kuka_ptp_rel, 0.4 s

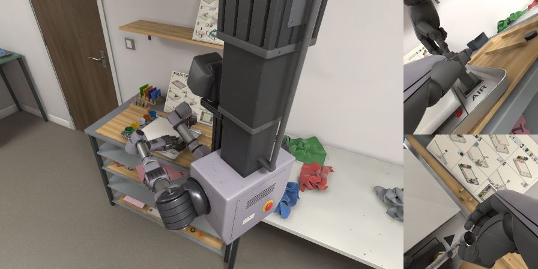R joints 46 -16 71 -42 -93 47, 656 -221 119, 0 0 -100, 65 -76 0, 26, tips 15 26 124, 22 68 125, 5 66 125, -11 40 66, -27 37 60. L joints 52 -12 44 55 -85 -81, 627 -57 27, 1 -45 -89, 1 89 -45, 30, tips 56 -104 74, 30 -143 97, 5 -154 102, -20 -145 98, -44 -122 85. Torso joints 461. Base. Camera -368 444 1019, 63 -48 -61, -59 -81 2

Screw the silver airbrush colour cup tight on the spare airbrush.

R: PTP_REL {A1 -0.02, A2 -0.07, A3 -0.07, A4 -0.06, A5 0.05, A6 0.07}
R: GRIP(16.6)
R: SET_thumb({thumb_x 0.0, thumb_y 3.0, thumb_z 0.2})
R: SET_index({index_x -0.3, index_y -4.1, index_z 0.3})
R: SET_middle({middle_x 0.0, middle_y -6.5, middle_z 0.1})
L: PTP_REL {A1 -0.04, A2 0.01, A3 0.08, A4 -0.01, A5 -0.03, A6 0.02}
L: GRIP(14.5)
L: SET_middle({middle_x 0.0, middle_y -1.7, middle_z 0.0})
